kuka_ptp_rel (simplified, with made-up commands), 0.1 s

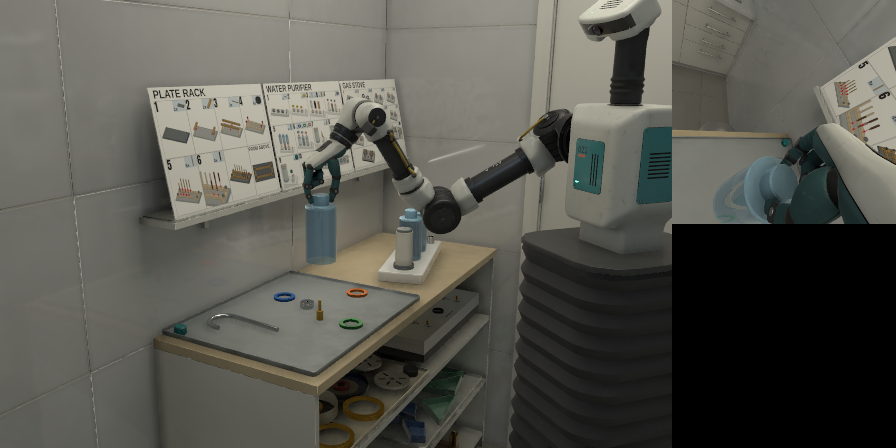R joints 47 22 100 25 -109 2, 557 -341 350, 0 0 -100, 100 6 0, 21, tips 15 22 124, 16 71 125, 6 45 63, -10 42 56, -22 42 51. Torso joints 425. Base. Camera 1006 1106 654, -31 -92 -24, -95 32 0

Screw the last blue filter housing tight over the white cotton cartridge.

PTP_REL {A1 -0.08, A2 0.20, A3 0.10, A4 0.24, A5 0.03, A6 0.10}
GRIP(5.9)
SET_base({forward -1.0, left -1.6, turn_left -1.14})
